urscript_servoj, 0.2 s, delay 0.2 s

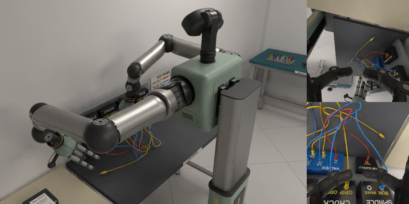R joints 101 -5 -104 98 -70 -9 87, 467 136 272, 27 13 -95, -27 96 5, 16, tips 0 -18 129, 23 95 135, 0 16 130, -23 103 129. L joints 65 102 -67 100 -81 38 -80, 344 500 330, 8 -55 -83, 99 15 0, 17, tips 0 18 128, 23 -100 131, 0 -16 131, -23 -100 131. Torso joints 871. Base. Camera -517 976 1077, 59 -65 -47, -75 -66 -2
servoj([1.7609, -0.0806, -1.8078, 1.7177, -1.2282, -0.1495, 1.5271]) # right
rq_move(222) # right
set_thumb([0.000, -0.018, 0.129]) # right
set_index([0.023, 0.095, 0.135]) # right
set_middle([0.000, 0.016, 0.130]) # right
set_ring([-0.023, 0.103, 0.129]) # right
servoj([1.1297, 1.7819, -1.1763, 1.7439, -1.4202, 0.6668, -1.3980]) # left
rq_move(221) # left
set_thumb([0.000, 0.018, 0.128]) # left
set_index([0.023, -0.100, 0.131]) # left
set_middle([0.000, -0.016, 0.131]) # left
set_ring([-0.023, -0.100, 0.131]) # left
set_torso([0.871])
set_base([0.000, 0.000, 0.0000])

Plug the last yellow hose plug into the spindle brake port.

servoj([1.7573, -0.1178, -1.8010, 1.6939, -1.2249, -0.1527, 1.5157]) # right
set_index([0.023, 0.099, 0.132]) # right
servoj([1.1301, 1.7814, -1.1761, 1.7446, -1.4200, 0.6668, -1.3967]) # left
rq_move(220) # left
set_thumb([0.000, 0.018, 0.129]) # left
set_index([0.023, -0.104, 0.128]) # left
set_middle([0.000, -0.017, 0.130]) # left
set_ring([-0.023, -0.104, 0.128]) # left
set_base([0.000, 0.000, 0.0002])
